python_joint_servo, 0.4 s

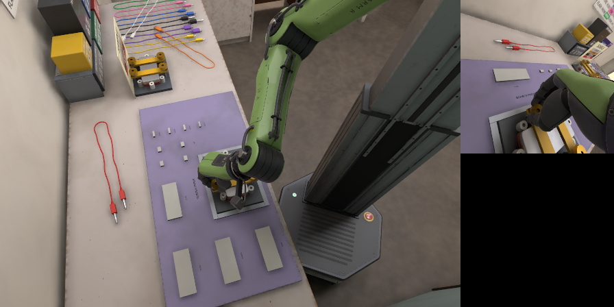R joints -19 35 100 -93 112, 271 -456 70, 0 1 -100, -23 -97 -1, 17, tips 18 31 124, 22 61 124, 7 64 125, -10 43 56. Torso joints 921. Base. Camera 542 -332 728, -49 -15 -86, -31 95 1
arm.servo_j([-0.336, 0.618, 1.752, -1.618, 1.956])
arm.gripper.move(0.017)
arm.move_thumb(0.018, 0.031, 0.124)
arm.move_index(0.022, 0.061, 0.124)
arm.move_middle(0.007, 0.064, 0.125)
arm.move_ring(-0.010, 0.043, 0.056)
torso.move(0.921)
base.move(0.000, 0.000, 0.000)

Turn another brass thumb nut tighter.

arm.servo_j([-0.334, 0.614, 1.752, -1.625, 1.961])
arm.gripper.move(0.022)
arm.move_thumb(0.017, 0.027, 0.124)
arm.move_index(0.022, 0.064, 0.124)
arm.move_middle(0.007, 0.067, 0.126)
arm.move_ring(-0.010, 0.042, 0.056)
